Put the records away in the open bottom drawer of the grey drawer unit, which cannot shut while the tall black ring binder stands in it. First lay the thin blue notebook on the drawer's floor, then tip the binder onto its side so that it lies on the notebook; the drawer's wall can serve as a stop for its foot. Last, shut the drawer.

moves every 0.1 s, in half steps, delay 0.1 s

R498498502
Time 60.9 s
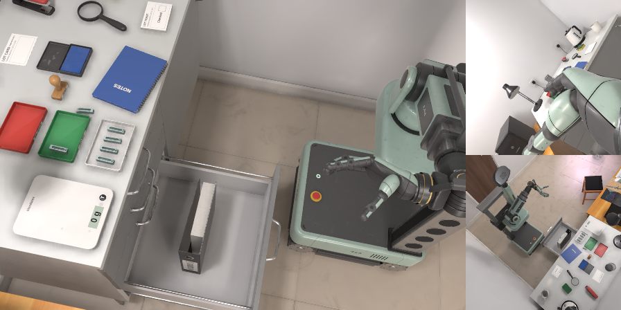C563 R571702331412506454454504589096t515488623i521606624m504606625r487607622e636712352

Rt507504501i500503499m500501500
Rt537527501i501509496m500509499r500504499
Rt558557487i503525486m500522495r499513495
Rt552583467i505531479m500539482r497528485
Rt513589453i505531475m500536479r495531480
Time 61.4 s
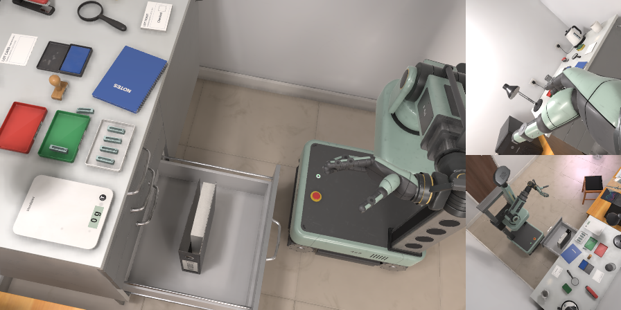C563 R571702331412506454454504589083t562523620i523620617m504621623r487615619e636712352

Rt487564462
Ri501505495m501507493
Rt490510494i500497503m501500500
Rt496503499i498478515m501488509r501496503
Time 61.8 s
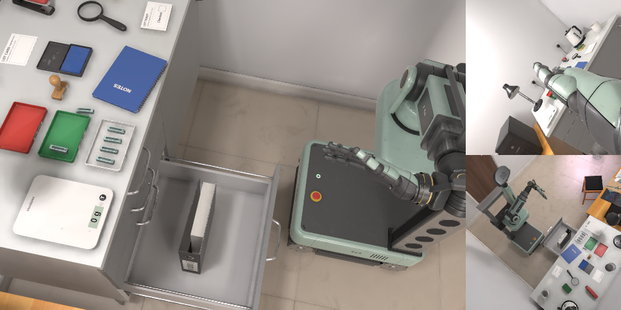C563 R571702331412506454454504589032t562600576i527643598m504651604r482642601e636712352

Rt501498502i497456514m500464515r502478513
Rt503496503i497447504m500447509r503454512
Rt502497503i498459494m500451500r503450504
Rt504497501m500468492r502461494
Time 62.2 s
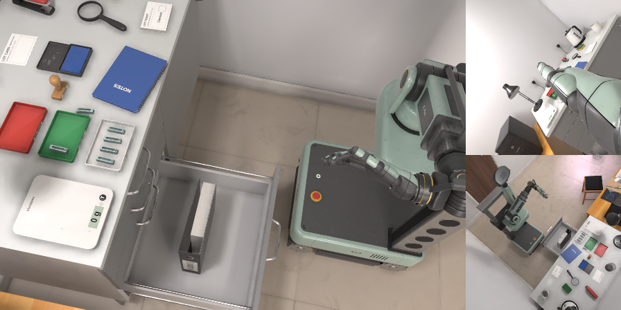C563 R571702331412506454454504589000t562598579i523593611m505606618r485609615e636712352

Ri500493496r501481494
Rt501498500r501492496
Rr500496498
R497498505
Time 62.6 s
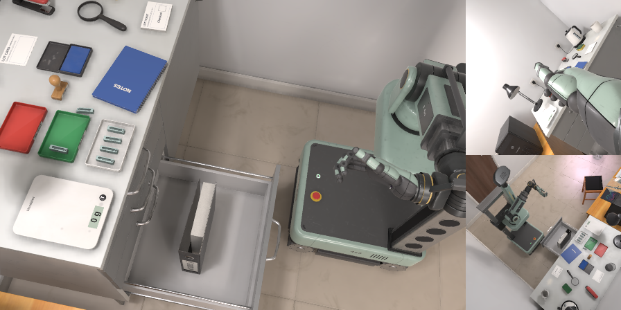C563 R571702331412506454454504589000t564596579i523580605m505585611r487580607e636712352

R489490506499502504500
R478478511499504513500
R463462516498506521500
R450446523499508531500
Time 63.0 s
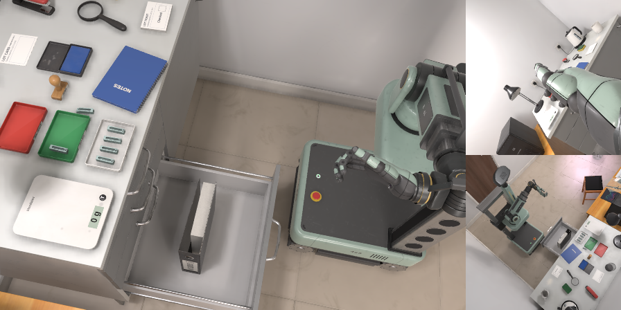C563 R569700332411502455455503589000t564595579i523580605m505585611r486578606e633712352

R439430530499508541500
R432418535503508551500
R426410536508508556500
R424406537515506560500
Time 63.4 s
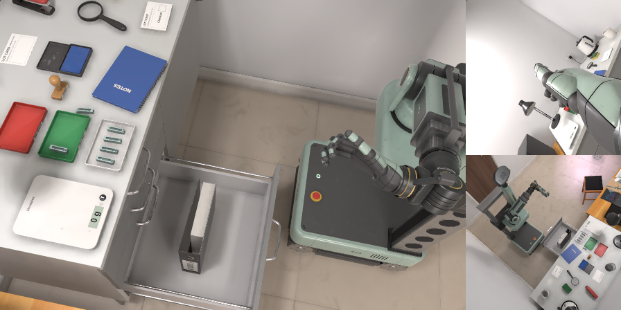C563 R559687336411481459460491591000t564595579i523580605m505585611r486578606e622713354

R421408533524504562500
R418416530534502562500
R413430523543502558500
R404454519554500550500
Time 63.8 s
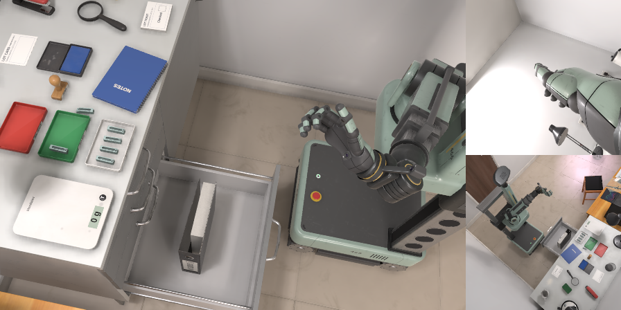C563 R547671342421457456469465588000t564595579i523580605m505585611r486578606e604715360

R389482518565500537500
R372514524573502523500
R350550535579506505500
R326584554581512489500
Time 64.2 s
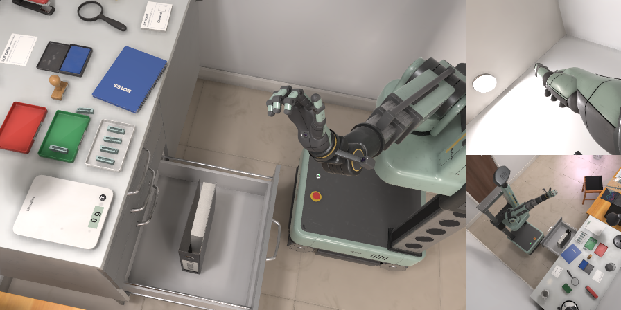C563 R531668343430459442480433572000t564595579i523580605m505585611r486578606e588717370

R298620580583520470500
R273654615582528452500
R257684655578538434500
R257702694571548421500
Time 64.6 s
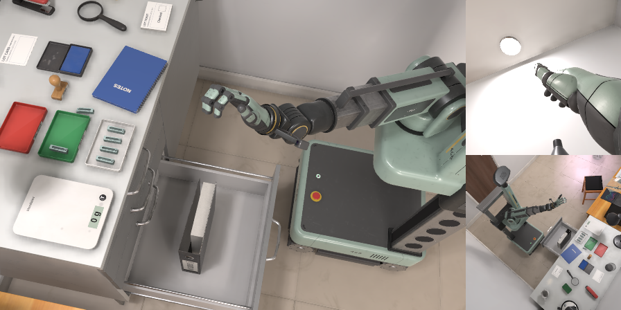C563 R494691357420505440471409531000t564595579i523580605m505584611r486578606e560722394

R279706726562554417500
R312698747552556419500
R350682760543558423500
R389660751534558431500
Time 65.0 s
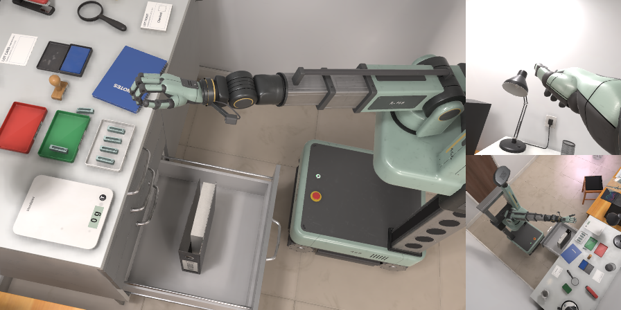C563 R458727394423558474438423514000t564595579i523580605m505584611r486578606e536725414

R424636733530556438500
R451612709523550448500
R471588678519542457500
R486566642515534466500
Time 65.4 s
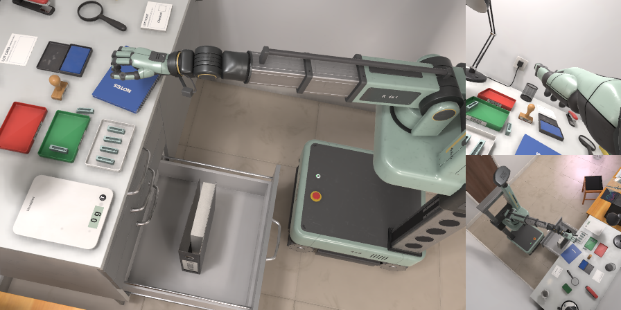C563 R446751434444583506421445526000t564595579i523580605m505584611r486578606e521728430

R495544601511526475500
R499524560
R500510529503508493500
hold
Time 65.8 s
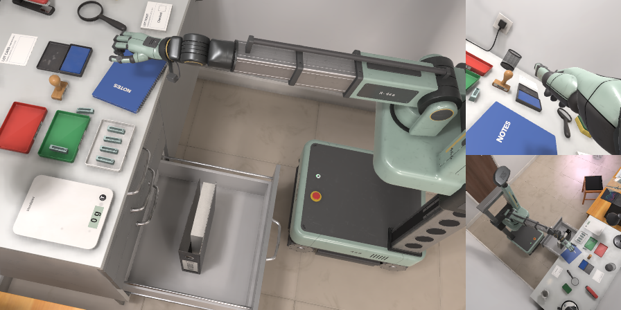C563 R446758451457589517418454534000t564595579i523580605m505584611r486578606e516729436

hold
hold
R485516505
R470534511
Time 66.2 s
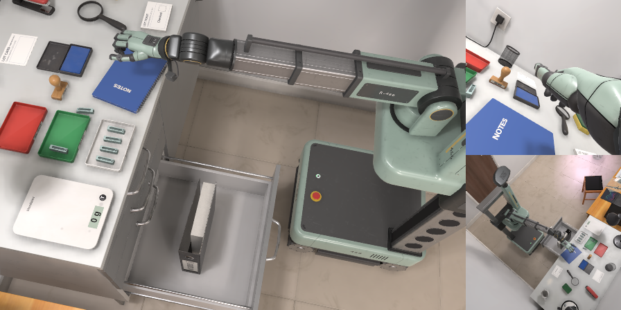C563 R446759452458589517418455535000t564595579i523580605m505584611r486578606e516730436

R449560519
R436578524
R426586528
R424590529
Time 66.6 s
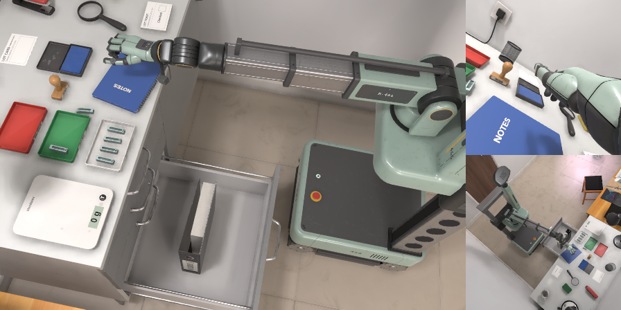C563 R437769455458589517418455535000t564595579i523580605m505584611r486578606e506740439

R436584524
R451574519
R472562510
R489552504
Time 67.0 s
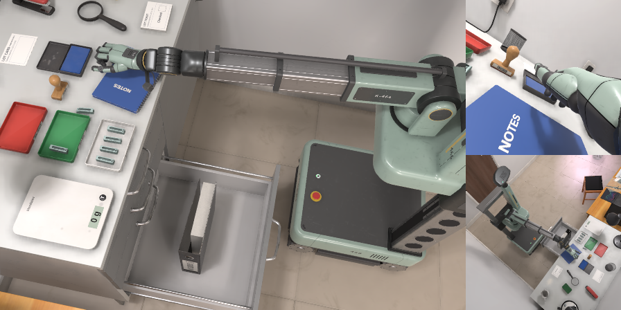C563 R427783458458589517418455535000t564595579i523580605m505584611r486578606e497751442

R500544500
R509536496
R525526491
R540514485
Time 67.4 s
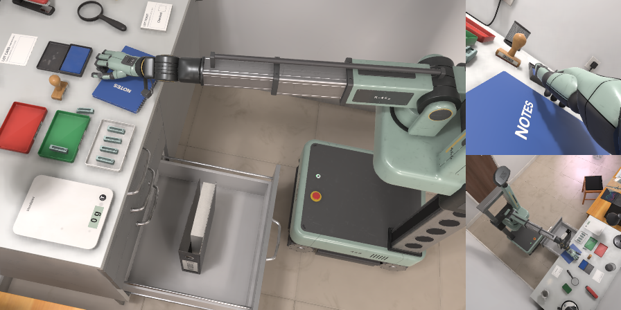C563 R427791458458589517418455535000t564595579i523580605m505584611r486579606e498757441

R551504481m500499500
R557502478
R558502477m500496500r501498499
R558500477i500500499
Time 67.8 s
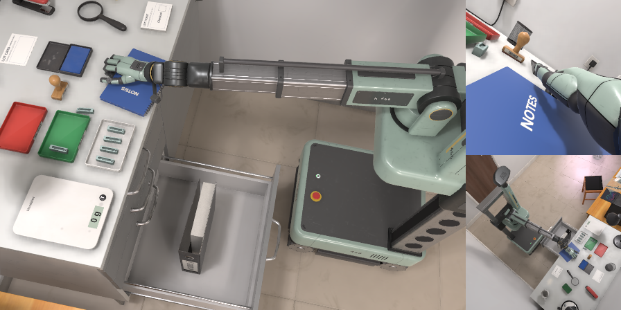C563 R435791455458589518418454534000t564595579i523581605m505587611r486579606e506758438

R553496480m500495500
R544486484
R530462489m500495500
R523436491m500499500
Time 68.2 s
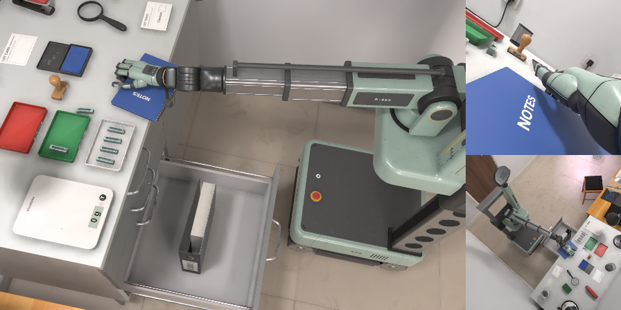C563 R443790452458589517418455535000t564595579i523581604m505583611r487578606e514756436

R526406488m500501500
R534392487i500500501m500502500
R534396487m500502500r500501500
R528414490
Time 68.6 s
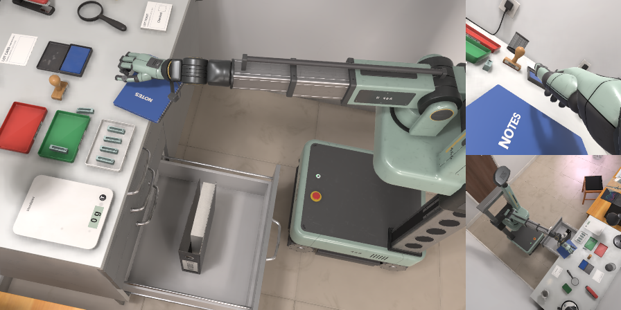C563 R447778450458589517418455535000t564595579i523581604m505583611r487578605e517746434

R517446494
hold
hold
hold
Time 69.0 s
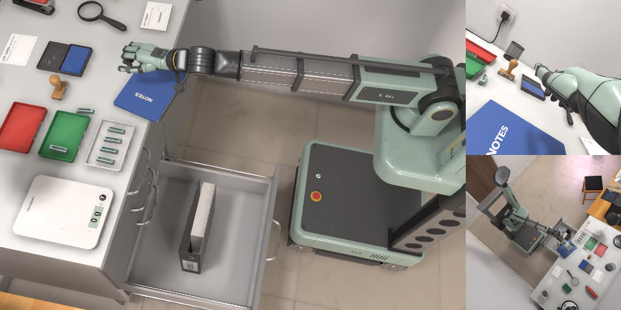C563 R451766448458589517418455535000t564595579i523581605m505584611r487578605e521736433

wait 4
R500498502
hold
hold
Rt503498501i500502501
R498500502t517477513i500513506m500507502r500503502
Rt515441529i499531507m500518501r500512504
Rt490409536i498540502m500535500r500533505
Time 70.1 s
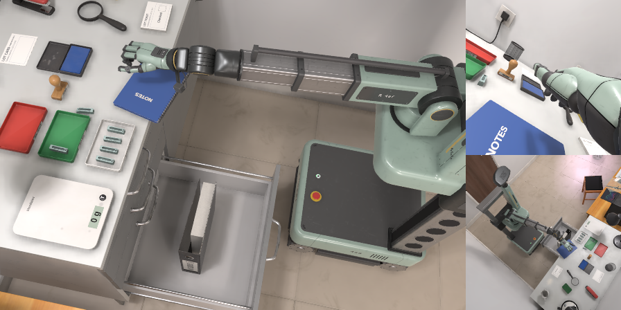C563 R451766448458589517418455535000t569591582i523584607m505585611r487579606e521736433

Rt448396520i498535496m499533497r500539502
Rt437420501m499527495r501532498
Rt454454489i500508496m500515496r500519494
Rt481482491m500508498r500512494
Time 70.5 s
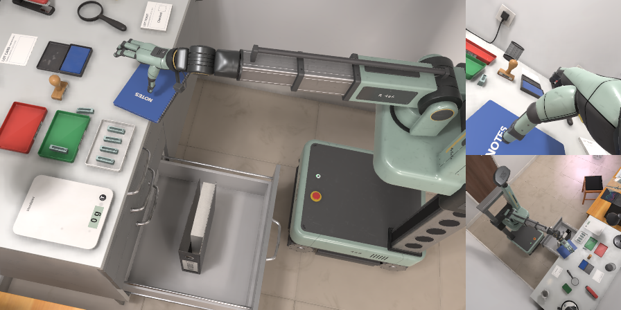C563 R451766448458589517418455535096t531475615i521628608m504625609r488621609e521736433

Rt491493493i500501499r500508496
Rt496499497
Rt496500498
R504498499505498497500t498505504i500497503m500496503r500497503
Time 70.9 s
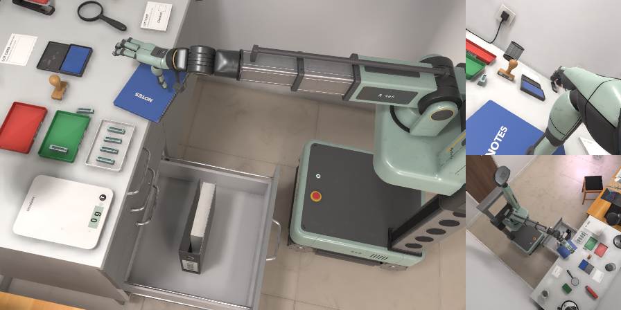C563 R451766448458589517418455535096t517464607i521630607m504630608r488631605e521736433

R510496498513494493500t499508507i500493506m500493506r500493506
R521492493526484486500t500512509i500490509m500490509r500490508
R533488491540474479500t500510507i500489509m500489509r500489508
R544486486553466472500t500508505i500489508m500488508r500489508
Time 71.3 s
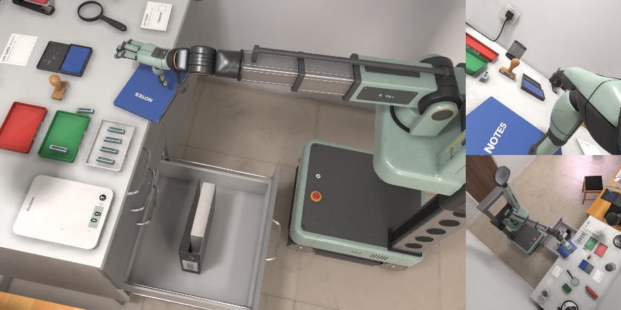C563 R453766448462589524414456526096t515473614i521622614m504623616r488623611e523734432

R550486485561462468500i500488507m500488507r500489508
R552486485563458468500t500503502i500488507m500488506r500489507
R554486484564456466500t500503502i500489506m500489504r500488504
R554486486564456466500t500505503i500489504m500489502r500488502
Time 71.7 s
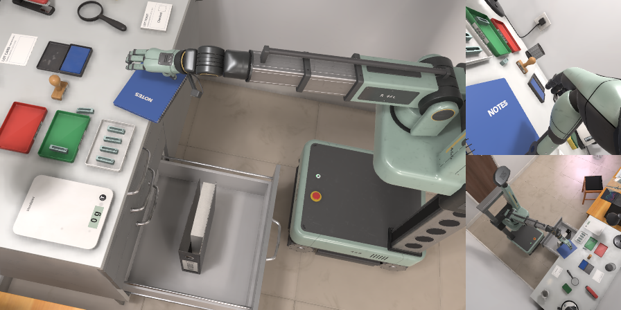C563 R460764446469585543406467496096t515479618i521610622m504610624r488611620e527732429

R554486486564454466500t500507504i500489502m500489501r500488500
R554490486562454466500t500509504i500491500m500489500r500489500
R554494486562452466500t500511504i500491500m500489500r500489500
R554500484562450466500t500512502i500491500m500489500r500489500
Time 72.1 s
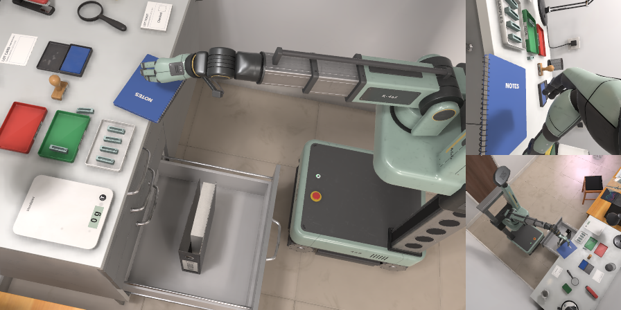C563 R471761444470568567408498460092t515488623i521595626m504594626r488594621e536728424

R550510485560450465500t500512501i500490500m500489500r500489500
R546520484557450463500t500511500i500489500m500489500r500490500
R543530482557448463500t500510500i500491500m500495500r500495500
R541534483556446463500t500510500i500496500m500496500r500496500
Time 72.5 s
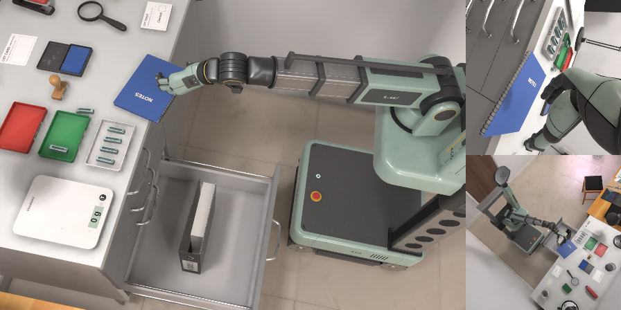C563 R479762442460549577427534441064t515502625i521582626m504581626r488581621e543730421

R541536483556446463500t500510500i500497500
R541536483554444464500t500501500i500499500m500499500
R540538485554444464500t501508499i500493499m500496499
R532538489552442464500t500500499i500499500m500499500
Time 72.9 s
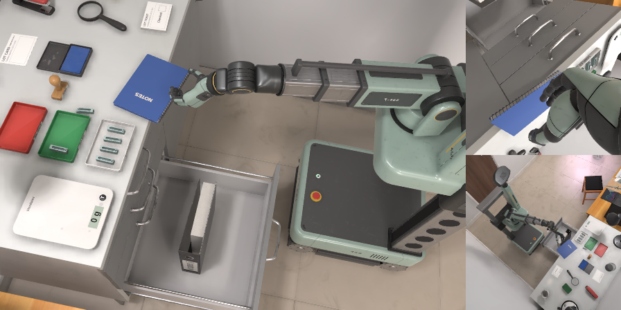C563 R486768438444534575458567439053t515510625i521579626m504579626r488579621e548734418

R521540493549442463500t500504500i500501500
R506542501549440463500m500502500
R491544506547440461500t500502500
R482544510545440462500
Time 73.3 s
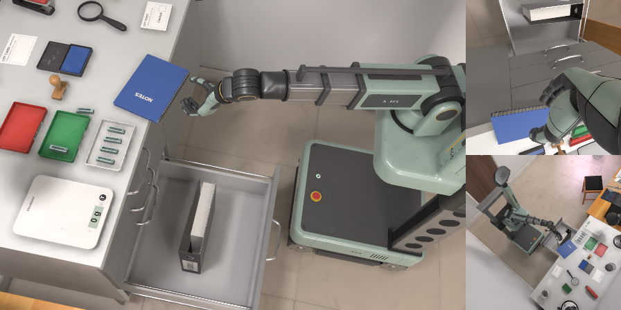C563 R488775436426528562494588454049t515514625i521578626m504578625r488579621e549738419

R476542511543440462500
R478538511536448468500
R481528508527458476500
R487518505517474484500
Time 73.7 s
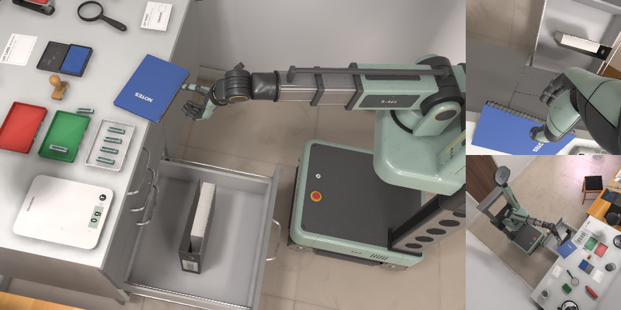C563 R484782437415532542525595479048t515515624i521578626m504579625r488579621e543741421

R493510504509486492500
hold
hold
hold
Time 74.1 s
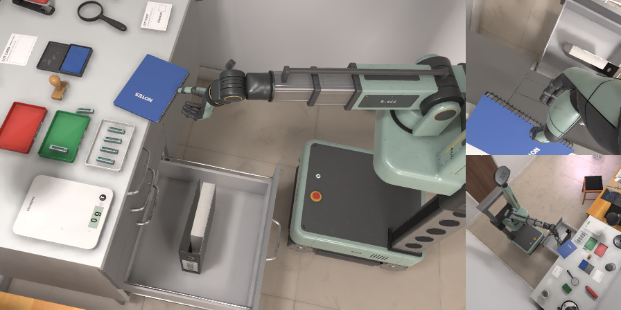C563 R483784438413534536531594487048t515515624i521578626m504579625r488579621e542742421

R493498504t500502500i500498500m500499500r500498500
R485500507t500505500i500495500m500495500r500495500
R476502511500502500500i500495500
R468502513t500504500i500495500m500495500r500495500
R462502514t500504500i500494500m500495500r500495500
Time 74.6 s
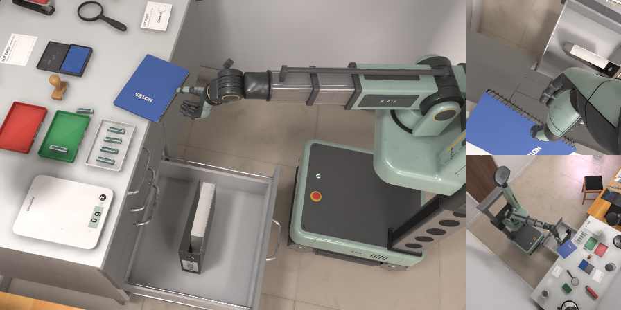C563 R480784439414534537531594487040t515519624i521574626m504574625r488575621e538742422

R460502515500502500500i500495500m500495500r500495500
R459504517t500503500i500494500m500495500r500495500
R461504517500502500500t500504500i500494500m500495500r500495500
R466502513i500494500m500495500r500495500
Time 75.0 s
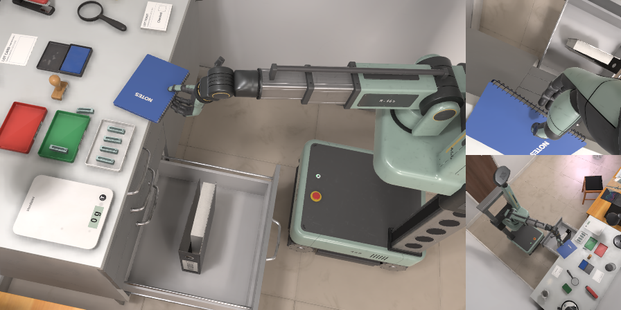C563 R475785441414534538531594487032t515522624i521568626m504569625r488569621e533743423

R473500510t500504500i500494500m500495500r500495500
R485500507t500504500i500494500m500495500r500495500
Rt500504500i500494500m500495500r500495500
Rt500504500i500494500m500495500r500495500
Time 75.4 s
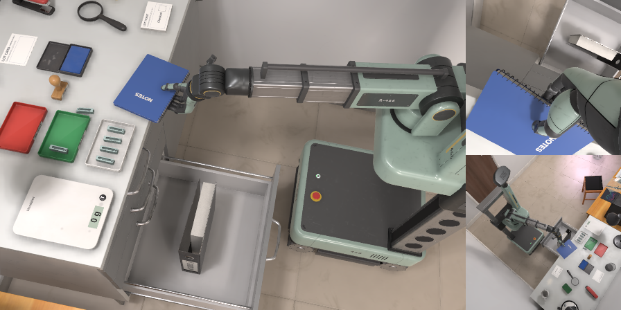C563 R470785443414534538531594486019t516527624i521560626m504562625r488562621e528743425

Rt499504500i500494500m500495500r500495500
Rt499505500i500499499m500495500r500495500
Rt500505500m500495500r500501500
R500492500t500501500i500499499m500499500r500499500
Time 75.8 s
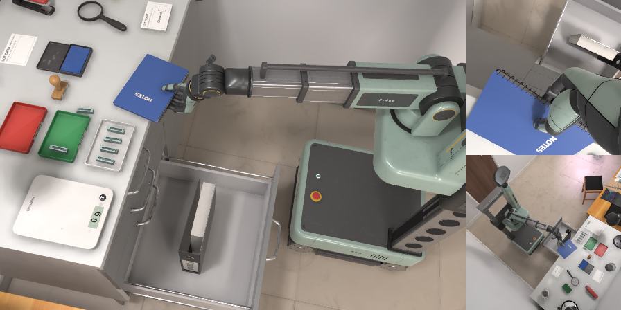C563 R470786443414534538531594486012t515531625i521557626m504557626r488558622e528743425

R504484499t501515495i499487496m500496497r500496499
R512466499t503528488i498478492m500491495r500494498
R520448498t505538480i498474488m500488493r501493497
R530434496r501493497
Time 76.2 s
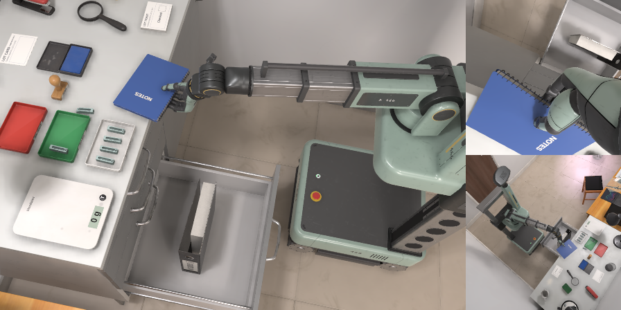C563 R470783443414534538531594486009t515533624i522555626m504557625r487557622e529741425

R539428490t504538480i494476488m501489495r501495498
R555434482i496475488
R575448469500500498500
R595464457500498498500
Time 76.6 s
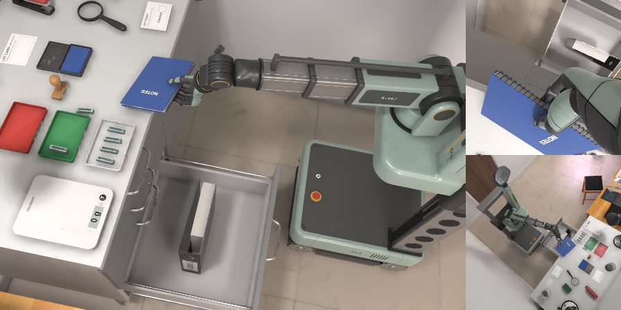C563 R476772441414535538532594486007t516533624i521555626m504555624r488554620e534732424

R607474448499498496500
R612482443499496496500
R611486437497496495500
R608492430496494493500
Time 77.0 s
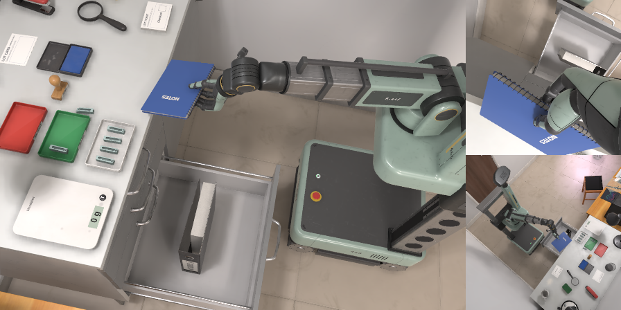C563 R493767433415537537534593486007t516533624i522554626m504554624r488554621e550728417

R603496420496492491500
R595500412496490491500
R588502407496490489500t504539480i497475487m500491496r500498499
R578500399495490487500
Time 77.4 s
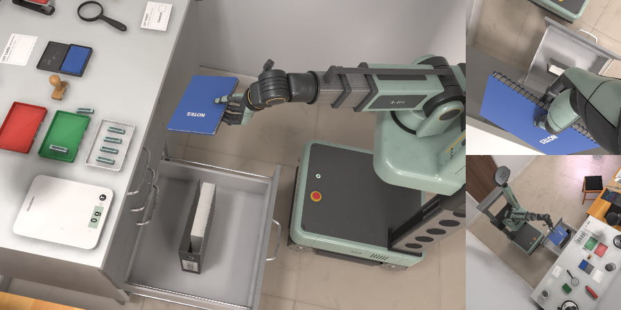C563 R513767417415542532540591486007t516533624i522554626m504554624r488554621e569726406

R565500392495488487500
R553500384495486485500
R546502380495486485500
R541502379494486483500
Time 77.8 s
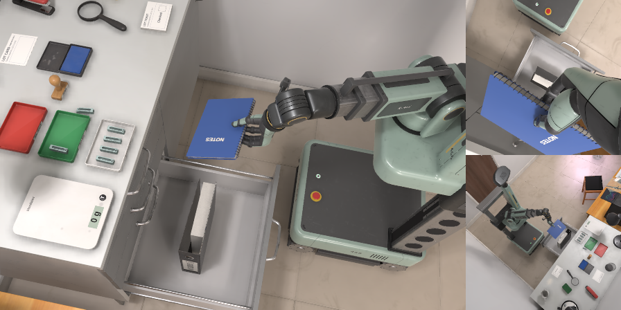C563 R524768398417550525548587487007t515533624i521555626m503554624r488554620e575724393

R538500381494486483500
R531500395495488485500
R523500419496490489500
R515500448
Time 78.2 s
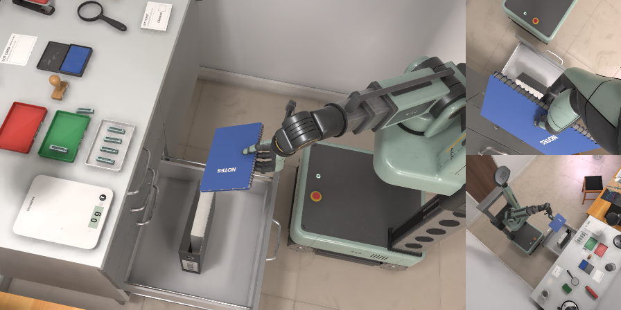C563 R530768381420558518556582488007t515533624i521554626m503554624r488554620e575723383

R507498474
hold
Rr500499500
hold
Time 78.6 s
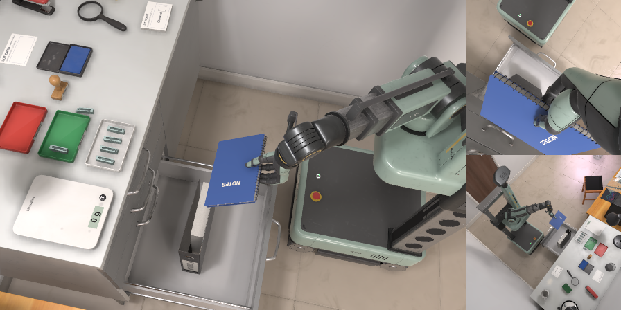C563 R532769374422560516559580489007t515533624i521554626m503554624r488554620e575722378

hold
R500498502
R500504502e502506502
R500512502
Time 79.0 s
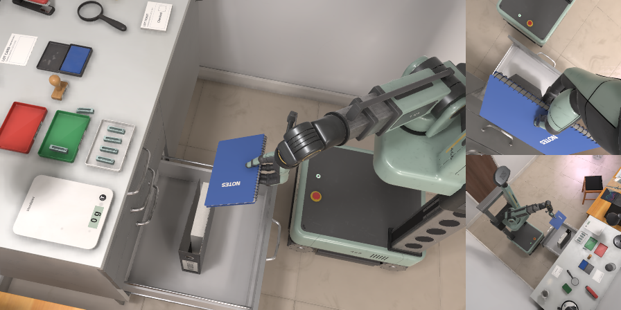C563 R532769374422560515559580488007t515533624i521554626m503555624r488555621e575723378

R500520502e500524500
R500528502e500532500
R500538502e500542500
R500546502e502548500
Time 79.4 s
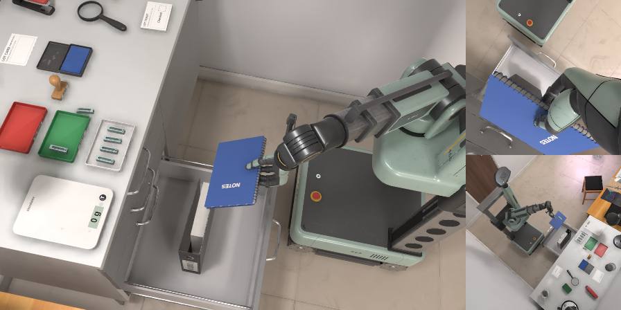C563 R532773374422560515559580488007t515533624i521554626m503555624r488555621e575728378

R498554502e502554500
R498554502t503539480e502554502
R500554502e502556500
R500550502e502552500
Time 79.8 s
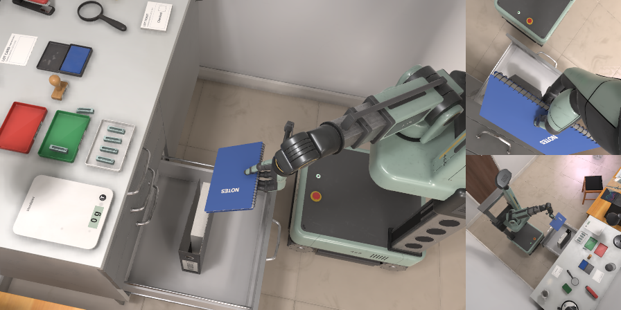C563 R532782374422560515559580488007t515533624i521554626m503555624r488555621e575737378

R500542502e500546500
R500542502e502544500
R500538502e502542500
R500542502e502546500
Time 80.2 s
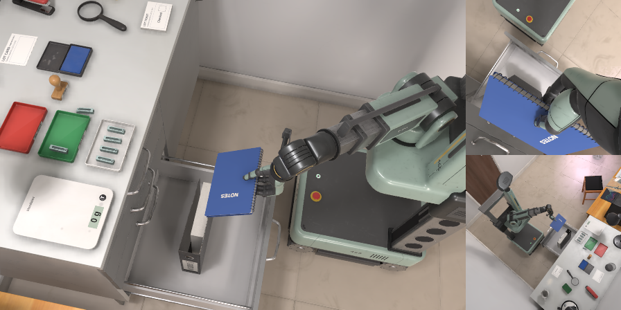C563 R532791374422560515559580488007t514533624i521554626m503555624r488555621e576745378

R500550502e500552500
R498538502e500540500
R498532502e498536500
R500532500e500538498
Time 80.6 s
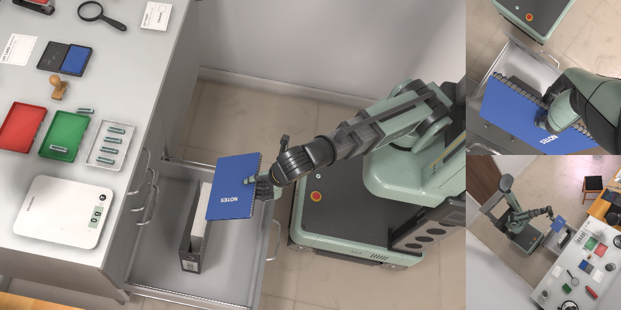C563 R532798374422560515559580488007t514533624i521554626m503555625r488555621e575752378

R500544500e502548498
R500552500e502554500
R500552502e502554502
R500552502e500556500
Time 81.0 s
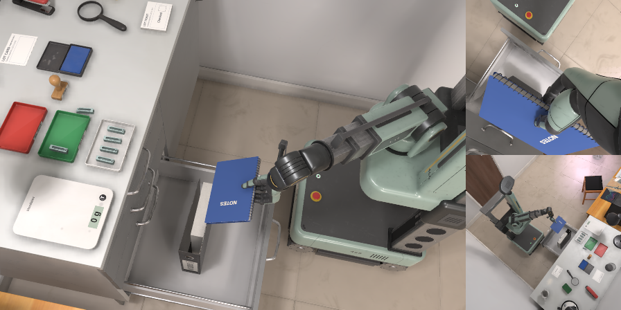C563 R532805374422560515559580488007t514533624i521554626m503555625r488555621e575758378

R500550502e500554500
R500550502e502552502
R500552502e502554502
R500554502e502556502
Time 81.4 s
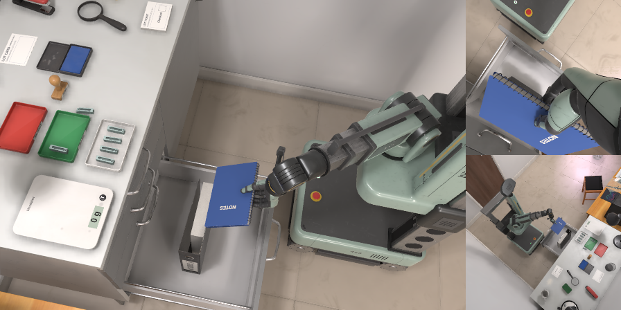C563 R532815374422560515559580488007t514533624i521554626m503555625r488555621e576770378

R500556502e502558500
R500548502e500552500
R500546502e502548500
R500540502e500544500
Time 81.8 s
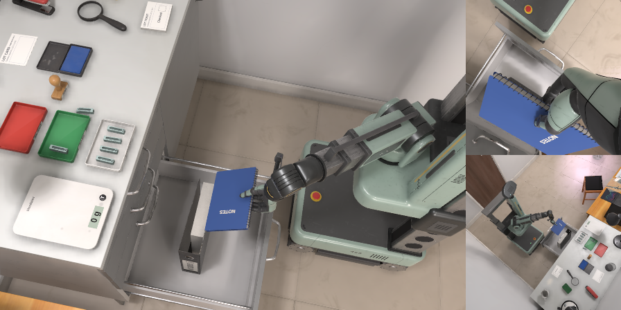C563 R532825374422560515559580488007t514533624i521554626m503555625r488555621e576779378

R498538502e500542500
R498544500e500548500
R500550500e500554500
R500556500e502558500
